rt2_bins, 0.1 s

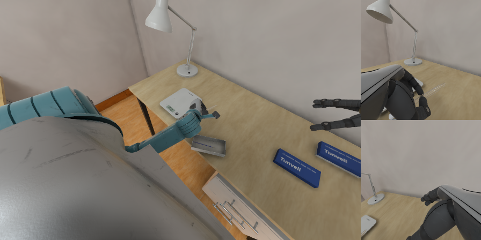R 582 -66 274, -12 77 -62, 99 14 -2, 96, tips 15 -12 123, 21 106 124, 4 106 125. L 498 242 99, 67 -20 -72, -42 -90 -14, 0, tips 17 -34 107, 19 -54 108, 6 -44 67. Camera 141 53 547, 41 42 -81, 72 -69 0

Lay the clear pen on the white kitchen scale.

0 128 128 128 128 128 128 0 128 128 128 128 128 128 128 128 128 132 146 124 130 134 139 254 128 128 128 128 128 128 128 128 128
